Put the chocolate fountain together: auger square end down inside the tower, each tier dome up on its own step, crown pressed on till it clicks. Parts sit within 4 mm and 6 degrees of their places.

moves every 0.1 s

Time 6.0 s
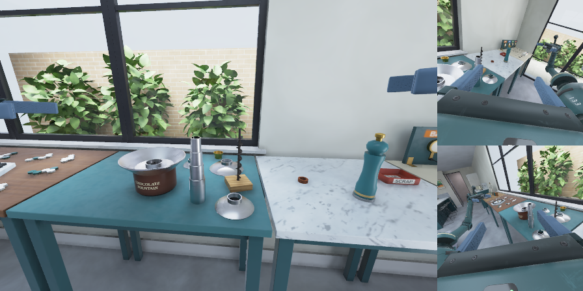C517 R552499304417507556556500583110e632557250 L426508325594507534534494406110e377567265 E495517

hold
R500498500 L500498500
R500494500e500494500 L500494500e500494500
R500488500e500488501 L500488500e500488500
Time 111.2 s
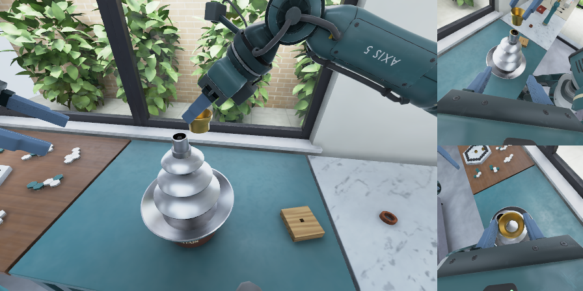C536 R486539332437573527539500592054e587527294 L435540312572564526533500406076e375570266 E508536

R473503491
R481506494
R490509497
R496511498
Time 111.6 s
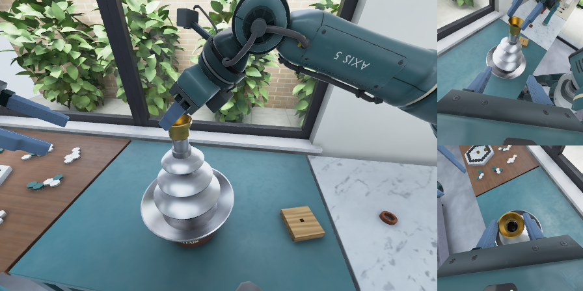C536 R478541329437573527539500592054e581526297 L435540312572564526533500406076e375570266 E508536

R500511499
R501511500
hold
hold
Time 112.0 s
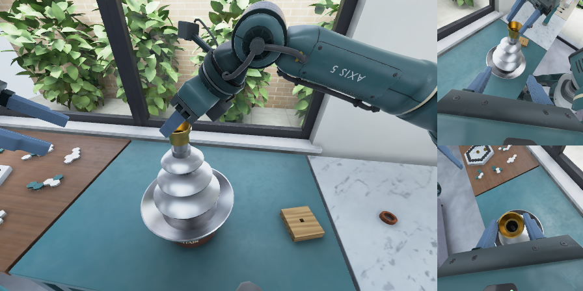C536 R477545329437572528540499592054e582528297 L435540312572564526533500406076e375570266 E508536

R499504500
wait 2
R500507500
R500511500
R500514500
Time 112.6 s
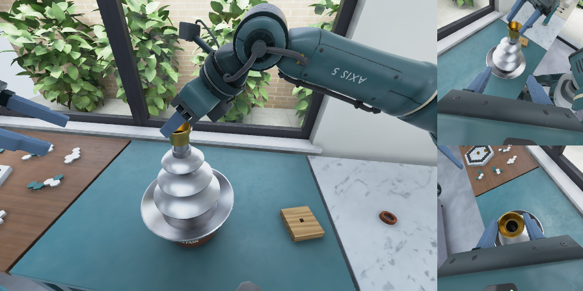C536 R477545329436571528540499592054e583528297 L435540312572564526533500406076e375570266 E508536

R499517500
hold
hold
hold
R499510500
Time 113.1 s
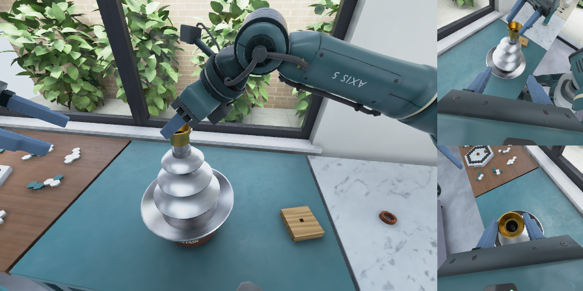C536 R477545329436571529540499592054e583529297 L435540312572564526533500406076e375570266 E508536

R499506500
R499503500
R499500500
R499499500
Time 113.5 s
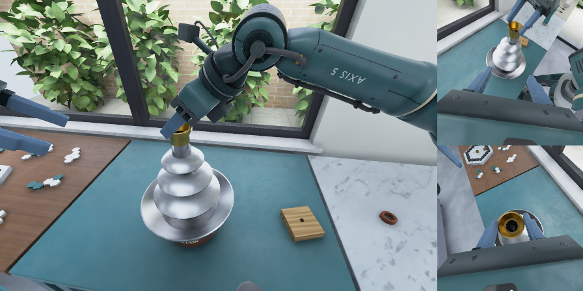C536 R477545329437573528540499592054e582528297 L435540312572564526533500406076e375570266 E508536

hold
R500499499
hold
R500499499500500500526
hold
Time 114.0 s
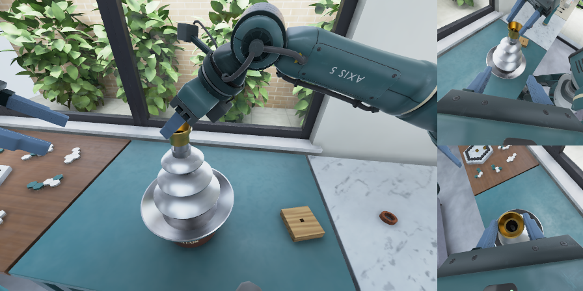C536 R477545329437573528540499592054e582528297 L435540312572564526533500406076e375570266 E508536

R500501500
R500502501
R501500501
R507492497
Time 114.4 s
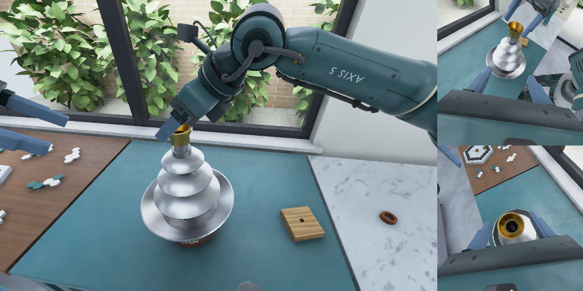C536 R477545329437573528539499592080e582528297 L435540312572564526533500406076e375570266 E508536

R514484494500500500510
R522479490
R529478489
R539482486
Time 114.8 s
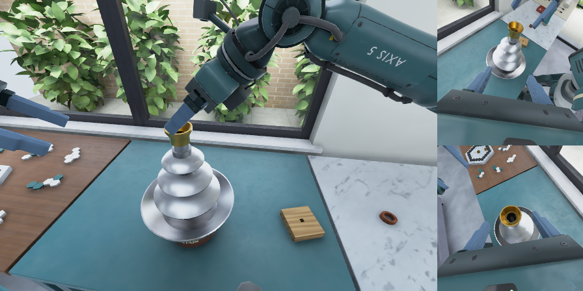C536 R486538325437573528540499592090e589525293 L435540312572564526533500406076e375570266 E508536

R546486484
R548490484
R545493485
R534495489
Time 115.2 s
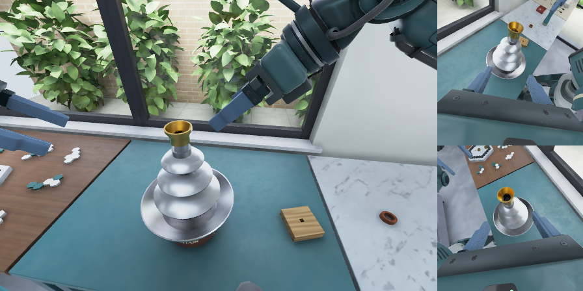C536 R505533319437573528540499592090e604527284 L435540312572564526533500406076e375570266 E508536

R522497492
R510499496
R503500499
hold
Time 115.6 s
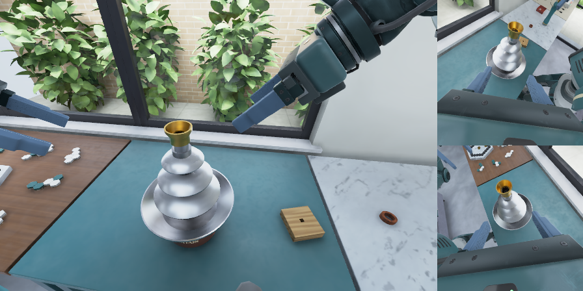C536 R511532317437573528539499592090e609528281 L435540312572564526533500406076e375570266 E508536

hold
hold
hold
hold
